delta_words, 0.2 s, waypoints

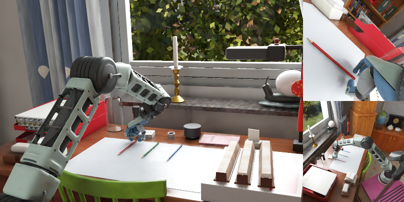R -95 555 1518, 0 100 -1, -91 0 41, 11, tips 14 22 90, 14 56 92, 5 36 63, -8 34 55, -18 33 50. Camera 564, -1 25 97, 100 5 0

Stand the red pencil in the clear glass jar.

R down 6 close 1t499500500i500499500m500499499r501500500l501500500
